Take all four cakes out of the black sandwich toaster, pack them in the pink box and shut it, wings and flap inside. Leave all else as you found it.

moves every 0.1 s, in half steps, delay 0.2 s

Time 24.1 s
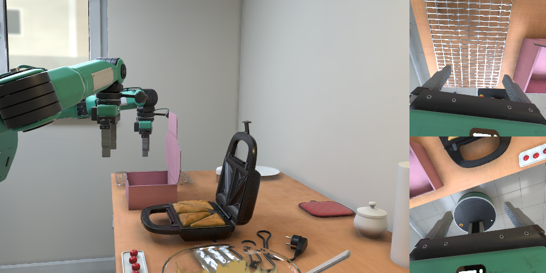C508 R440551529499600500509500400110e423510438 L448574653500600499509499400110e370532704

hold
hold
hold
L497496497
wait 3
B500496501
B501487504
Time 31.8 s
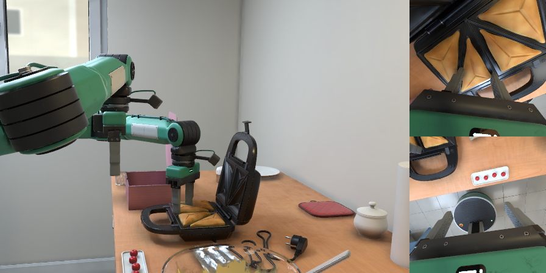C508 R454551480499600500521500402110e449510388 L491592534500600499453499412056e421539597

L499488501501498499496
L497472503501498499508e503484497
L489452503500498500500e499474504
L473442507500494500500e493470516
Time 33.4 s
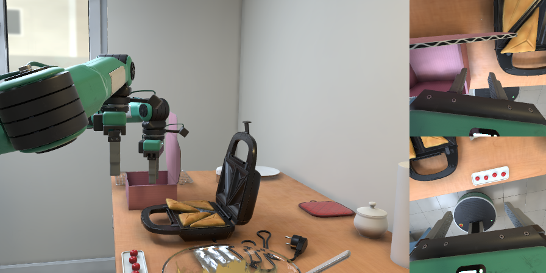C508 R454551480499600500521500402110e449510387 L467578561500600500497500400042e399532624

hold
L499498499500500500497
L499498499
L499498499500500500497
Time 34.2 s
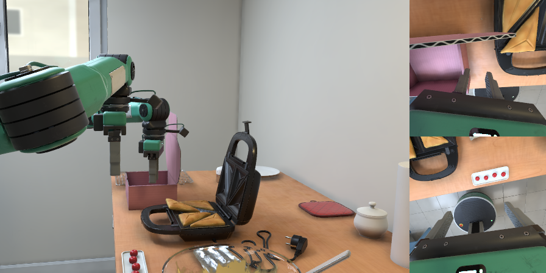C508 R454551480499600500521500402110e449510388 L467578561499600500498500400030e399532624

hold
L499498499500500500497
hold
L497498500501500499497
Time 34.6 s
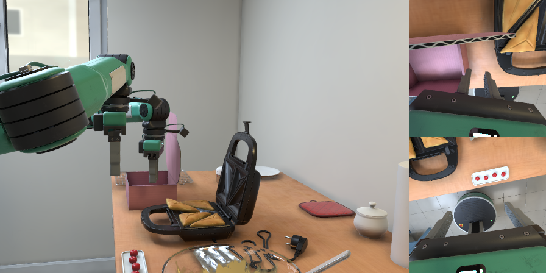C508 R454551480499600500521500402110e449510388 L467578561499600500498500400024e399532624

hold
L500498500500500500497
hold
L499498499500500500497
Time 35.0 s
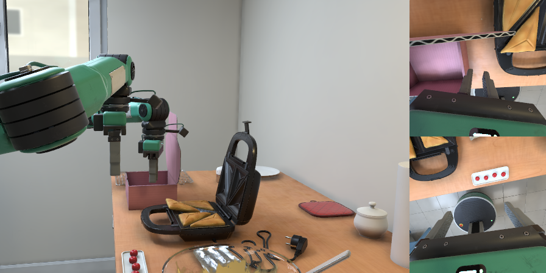C508 R454551480499600500521500402110e449510388 L467578561500600500498500400018e399532624

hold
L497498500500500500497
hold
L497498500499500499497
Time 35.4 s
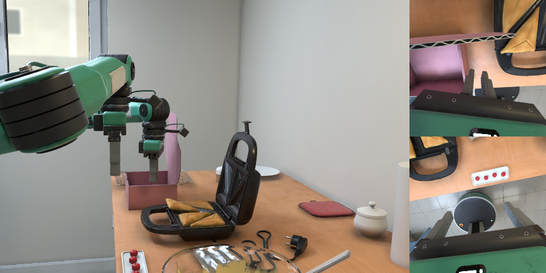C508 R454551480499600500521500402110e449510388 L467578561499600500498500400012e399532624

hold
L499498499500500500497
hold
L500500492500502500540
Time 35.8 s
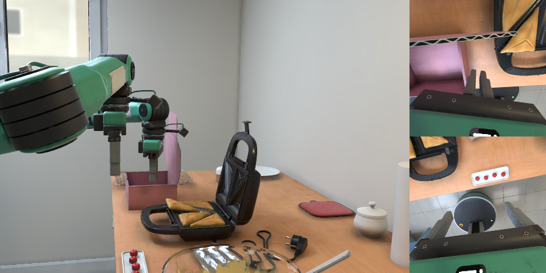C508 R454551480499600500521500402110e449510388 L467578561500600500498500400001e399533625

L502500476500508500540
L509500458500516500540
L517502438501524499532
L529508427501530499500
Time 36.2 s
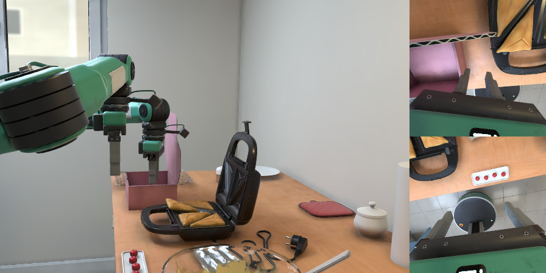C508 R454551480499600500521500402110e449510388 L467578557499600500494500400041e400533623

L540512424500532500500
L550516434500534500500e553502437
L558520448500534500500
L557518464499528499500
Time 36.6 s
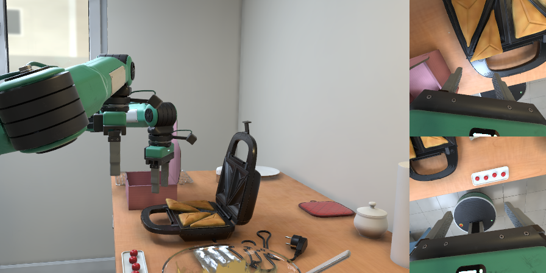C508 R454551480499600500521500402110e449510388 L475581542499600500472500404065e410534613

L547516479499520499500
L531510492500512497500
L513504496
L501500499500502500500
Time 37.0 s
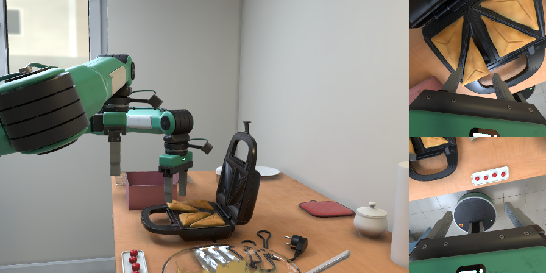C508 R455551480499600500521500402110e449510388 L486585536499600500454500411065e419535601

hold
hold
L494504503499500510503
L489510506497500520500
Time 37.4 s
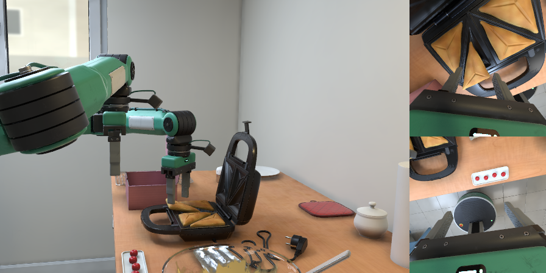C508 R454551480499600500521500402110e449510388 L487585535500600500453500412065e419535600

L487518504497500520500
L491522503498500516500
L493518501
L494512500500500503500
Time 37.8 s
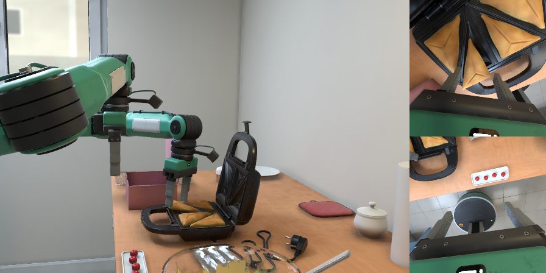C508 R455551480499600500521500402110e449510388 L486588536488599498453493412068e421537598

L496506501
hold
hold
L497498500500500500497
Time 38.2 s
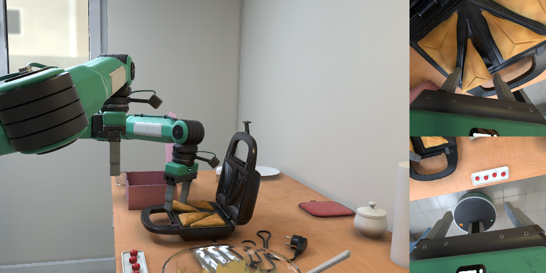C508 R454551480499600500521500402110e449510388 L485591536485599498453491412068e421539597

hold
L499500499
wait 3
L497500500499500499497
hold
L497500500500500500497
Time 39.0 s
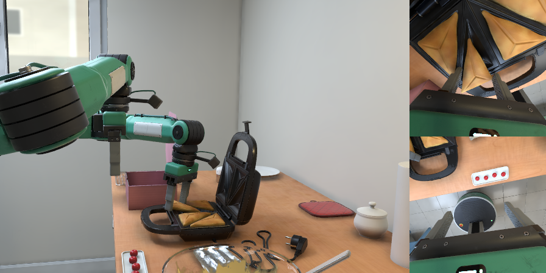C508 R454551480499600500521500402110e449510388 L485591536485599499454492412062e421539597

hold
L497498500499500501497
hold
L497500500500500500497
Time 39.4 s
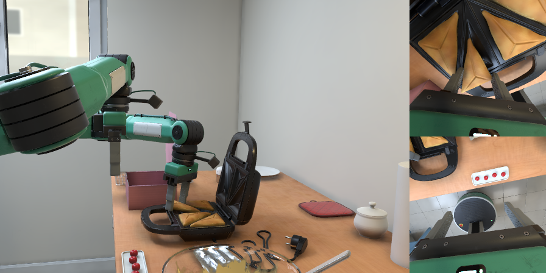C508 R454551480499600500521500402110e449510388 L485591536486599499454492412057e421539597

hold
hold
L499498499499500501496
L499498499499500501508
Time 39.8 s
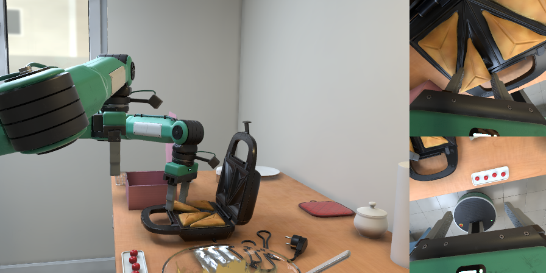C508 R454551480499600500521500402110e449510388 L485591536486599499454492412056e421539597

hold
L497500500
hold
hold
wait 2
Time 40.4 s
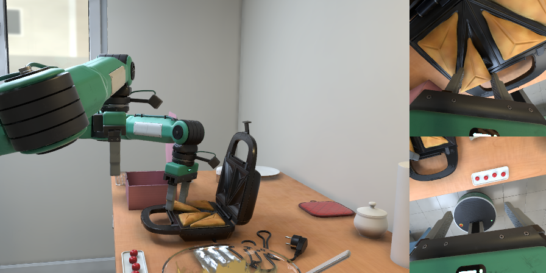C508 R454551480499600500521500402110e449510388 L485591536485599498454492412056e421539597

L497486500
L494470500
L487454501500496497500e496472510
L475448505501490496500e490468521
L450452515503482494500e476478544
L432466528504472493500
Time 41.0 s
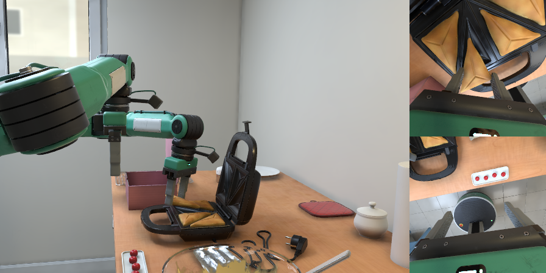C508 R455551480499600500521500402110e449510388 L484586536486599498454492411056e420536598

L435480550506466492500
L446490570506464492500
L461496586506464492500
L471498596506464492500
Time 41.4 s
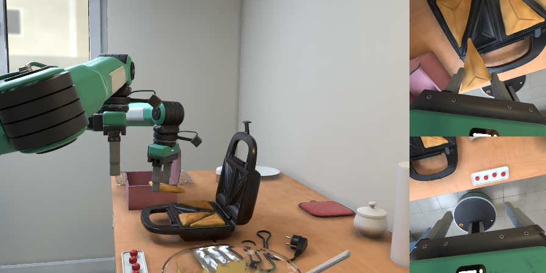C508 R454551480499600500521500402110e449510388 L472578542492600499471497404056e413532610

L477498602506464492500e436496560
L479498599506464492500e436492555
L482498593506466492500
L482498582506472492500
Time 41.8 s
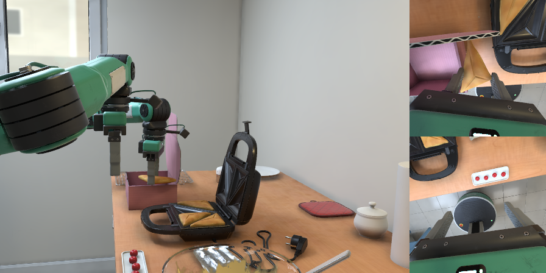C508 R454551480499600500521500402110e449510387 L466578562498600502498502400056e399532625

L485496565506478494500
L488498548504482496500
L494498525
hold
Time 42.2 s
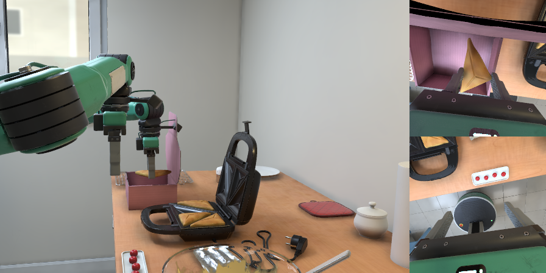C508 R454551480499600500521500402110e449510388 L463578580503600505520505402056e387532633

L499498499
hold
hold
hold
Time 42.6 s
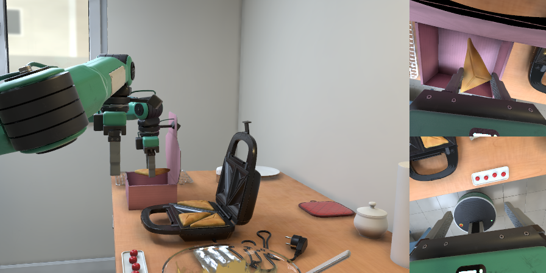C508 R454551480499600500521500402110e449510388 L462578583503600507524506403056e385532635

hold
L499498496
hold
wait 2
L500516503500498500500
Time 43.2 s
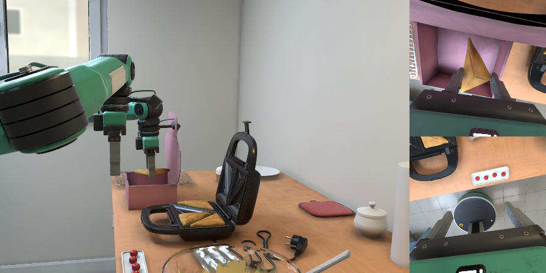C508 R454551480499600500521500402110e449510388 L462578583503600507524506403056e385532635

L501536504500496500500
L500558506500496500500
L500568503
L499570501e503522497
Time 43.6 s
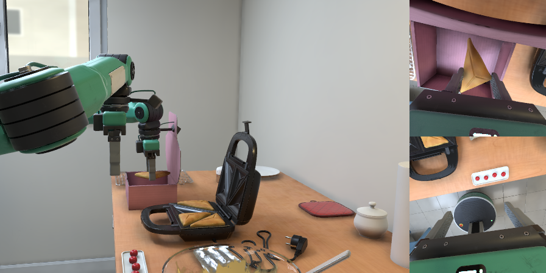C508 R454551480499600500521500402110e449510388 L462582584503600507525506403056e385534635

L500562500e504522496
L499546499e504520496
L499530499
L499512499
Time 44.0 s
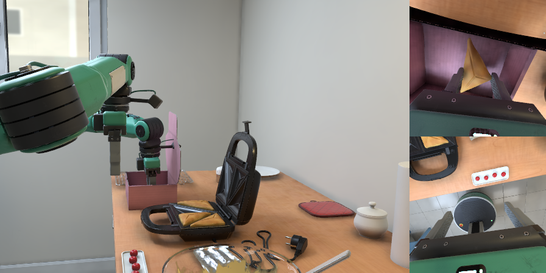C508 R454551480499600500521500402110e449510388 L463595584503600507526506404056e384539635

hold
hold
L497498500500498500510
L497498500500498500508
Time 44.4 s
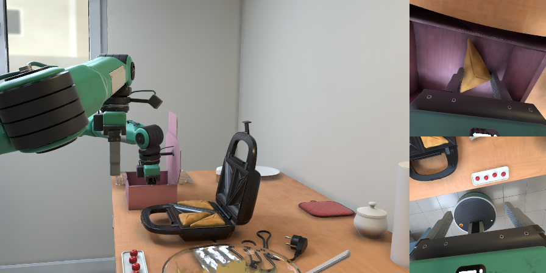C508 R454551480499600500521500402110e449510388 L463601584503600506526505404056e384541635

hold
L499498499
L499496499
L499480499
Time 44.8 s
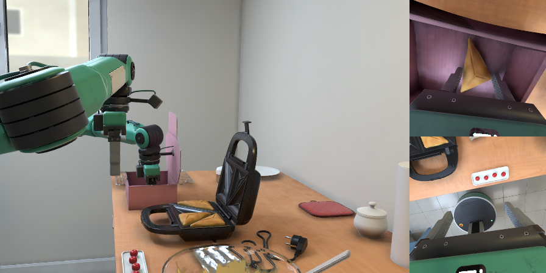C508 R454551480499600500521500402110e449510388 L462601584503600506527505404064e384541635

L499458499
L499434499
L500418494
L503414475500494500500e524464487
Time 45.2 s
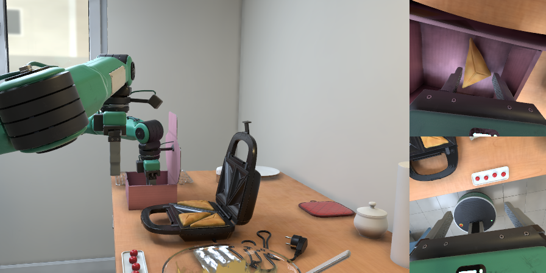C508 R454551480499600500521500402110e449510388 L462595584503600506527505404064e384540635

L509420449500488500500
L515450424497482500500
L521480404497476500500
L522498397497472500500
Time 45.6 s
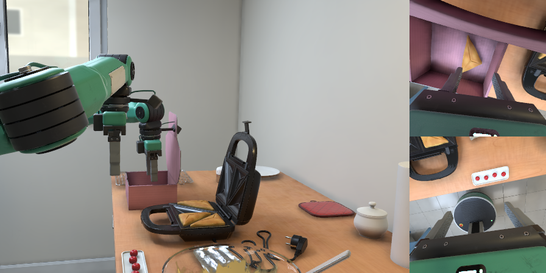C508 R454551480499600500521500402110e449510388 L464578577503600506532505405064e388533633

L522502394497472500500e570500440
L526506396497474500500e566500435
L535508398497474500500e568502427
L543512404496472499500e564510426
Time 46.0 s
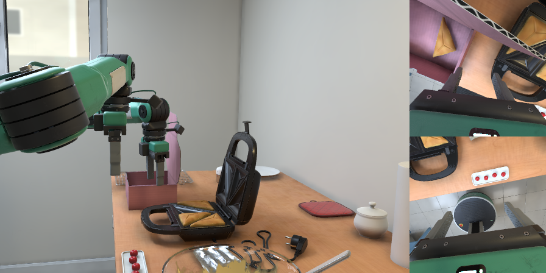C508 R455551480499600500521500402110e449509388 L469578555501600505550503414064e402532622

L552510410496472499500e560508421
L559514417496474499500e559506417
L563516421496474499500
L560516427499476499500
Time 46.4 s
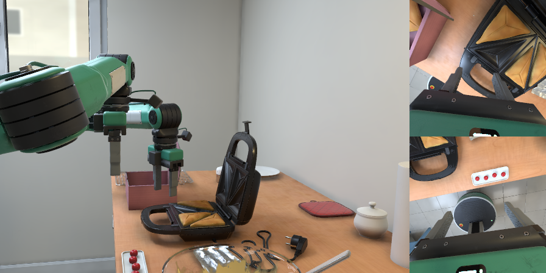C508 R454551480499600500521500402110e449509388 L479581535500600502567502426064e416533606

L553512437499478499500
L541508451497484497500
L529506466497488497500
L514504483
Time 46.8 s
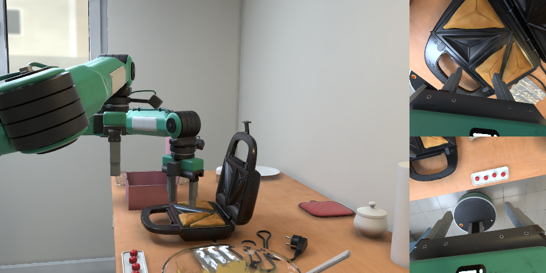C508 R455551480499600500521500402110e449510388 L491584520499600501579501439064e425534588

L504500496
hold
hold
hold
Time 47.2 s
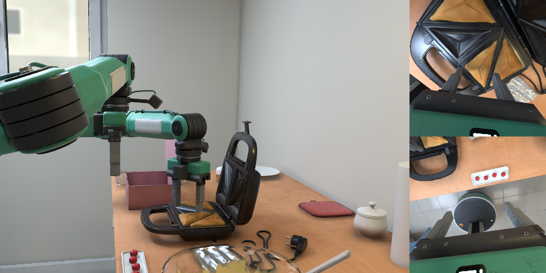C508 R454551480499600500521500402110e449510388 L495585516500600500581500442064e428535582

hold
L497498503
hold
L497498503
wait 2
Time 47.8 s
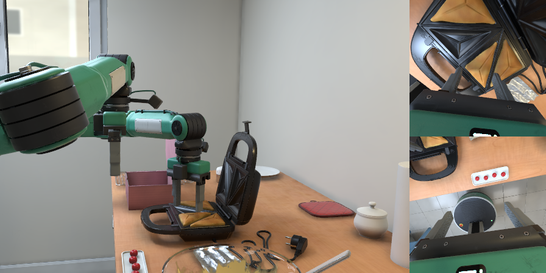C508 R454551480499600500521500402110e449510388 L495585517500600500581500441064e428535583

L499508501
L499518501
L497526500
L497524500
L499520501
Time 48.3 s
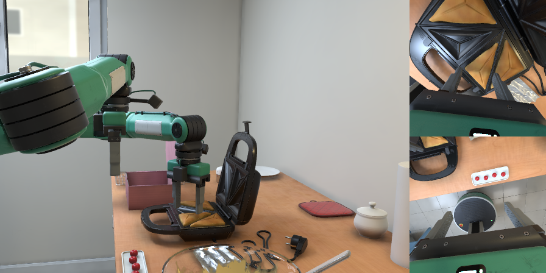C508 R454551480499600500521500402110e449510388 L494587517500600500581500441064e427537583

L499514501
hold
hold
hold
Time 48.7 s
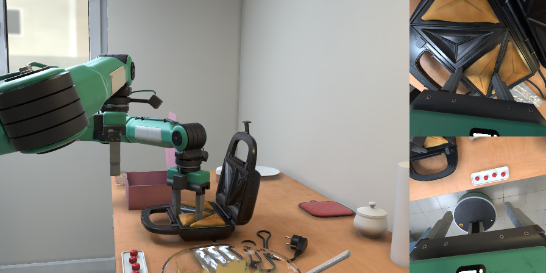C508 R454551480499600500521500402110e449510388 L495592517500600500581500441064e427539583

L497500500500500500497
hold
hold
L499500501500500500497
hold
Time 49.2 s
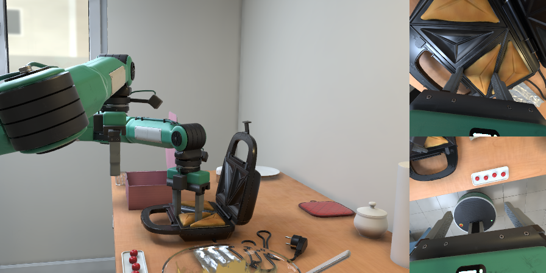C508 R454551480499600500521500402110e449510388 L495592517500600500581499442061e427539583

L499500501500500500497
hold
L499500501500500500497
hold
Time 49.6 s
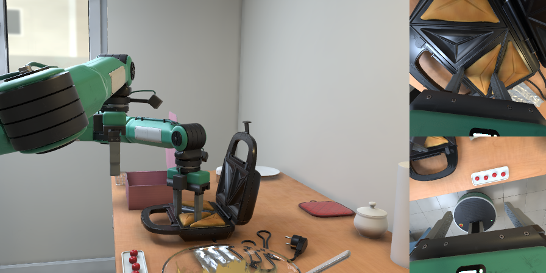C508 R454551480499600500521500402110e449510388 L495592517500600500581499441056e427539583

hold
L499500501500500500496
L499500501500500500508
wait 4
L497488500
L499472501e501480499
Re501502501 L493452507500502500500
L483444517500504500500
L463452539500510500500
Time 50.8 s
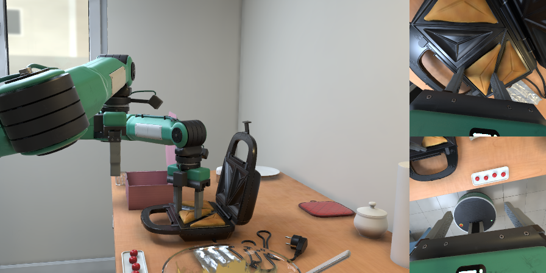C508 R455551480499600500521501402110e449510388 L495589517500600500581500441056e427537583

L444472563501516501500
L434480579499520501500
L429486584499522501500
L430490586501524501500
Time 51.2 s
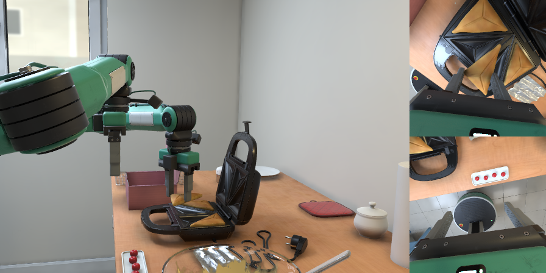C508 R454551480499600500521501402110e449510387 L486580527501600500575500434056e423532593

L436492591501524501500
L446494596500522503500
L454496601500522503500
L462498604500522500500e433500566
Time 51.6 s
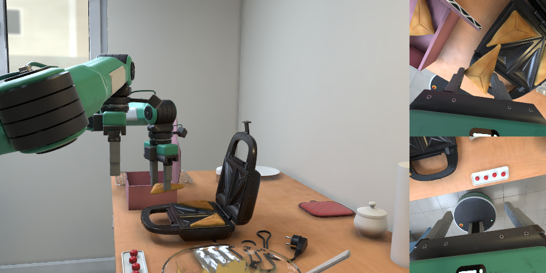C508 R454551480499600500521501402110e449510387 L472578546501600500563499422056e411533612

L468498604500522500500e433496560
L472498606501522501500
L472498606501522501500
L472498606500522500500
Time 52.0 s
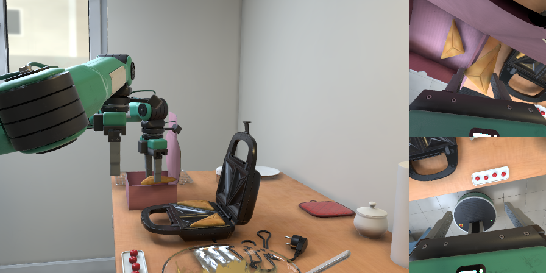C508 R454551480499600500521500402110e449510388 L465578568500600499549499413056e396533627

L474498602500522500500
L477498593500520500500
L480498576501516501500e457494522
L484498561501514501500
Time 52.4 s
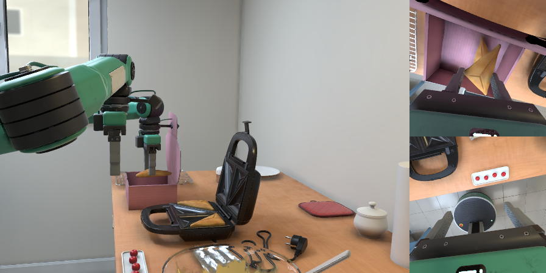C508 R454551480499600500521500402110e449510388 L460578591500600499534499406056e381534637

L488498545500510500500
L493498524
hold
hold
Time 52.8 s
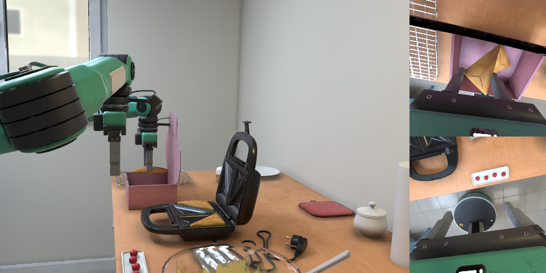C508 R454551480499600500521500402110e449510388 L457578603500600499526499403056e372533641

hold
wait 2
L499498496
hold
hold
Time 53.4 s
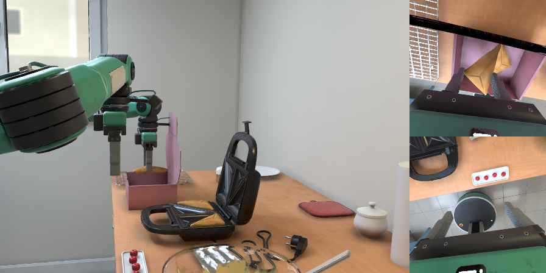C508 R454551480499600500521500402110e449510388 L457578603500600499526499403056e372533641

hold
L500514497501502499500
L501534499501504499500
L501554499500504500500
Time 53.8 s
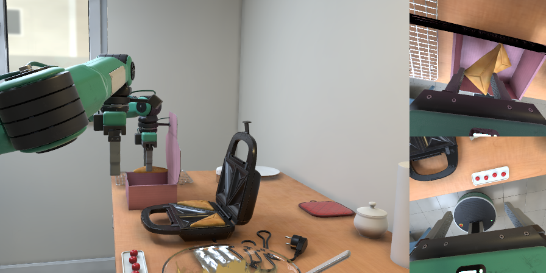C508 R454551480499600500521500402110e449510388 L457578603500600499525499403056e372534641

L501564499
L499566499500502500500
L499558499
L499544499
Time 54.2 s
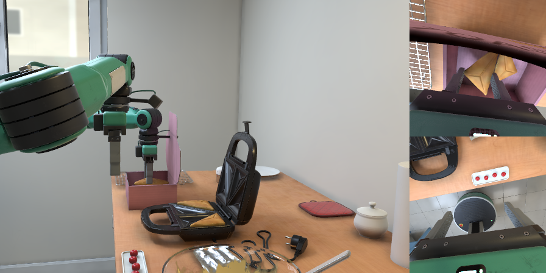C508 R454551480499600500521500402110e449510388 L458591603500600500523500403056e372538641

L499528499
L499512499
hold
L499498499
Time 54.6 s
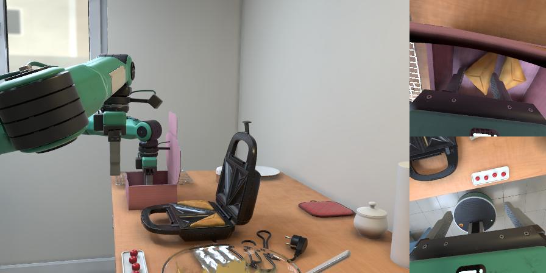C508 R454551480499600500521500402110e449510388 L458600603500600500523500403056e372541641

hold
L499498499500500500510
L499496499500500500508
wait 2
L499496499
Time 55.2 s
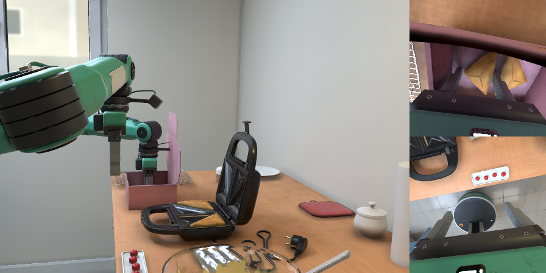C508 R454551480499600500521500402110e449510388 L458600603500600500523500403064e372542641

L499478499e503486500
L499456499
L499432499
L499420493500498500500
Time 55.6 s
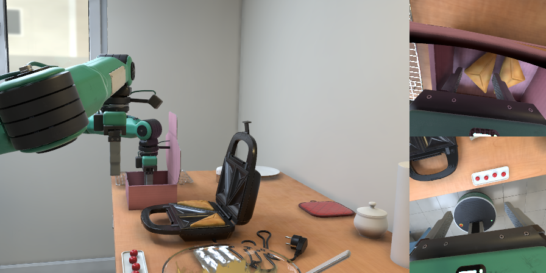C508 R454551480499600500521500402110e449510388 L458597603500600499523499403064e372541641

L504416470500494500500
L509424443500490500500
L515452415501486501500e557480475
L519480400503482500500
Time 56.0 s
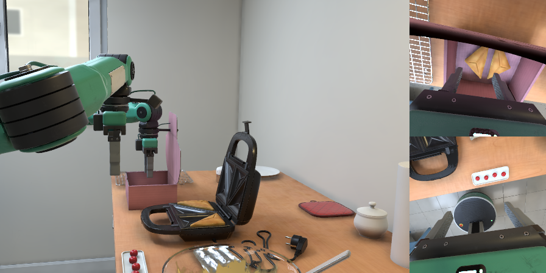C508 R454551480499600500521500402110e449510388 L458581599500600499525499403064e373536641

L521498393500482500500
L521500393499482499500
L519502394499480499500
L519502391500480500500e570498448
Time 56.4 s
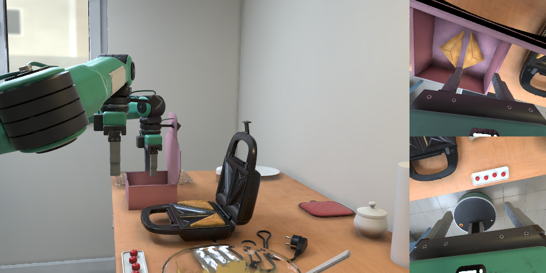C508 R454551480499600500521500402110e449510388 L463577578500600500538500407064e386533634

L523502393500480500500e571494441
L529500396499480499500e570498437
L539504403499480499500e568502430
L550506408500480500500
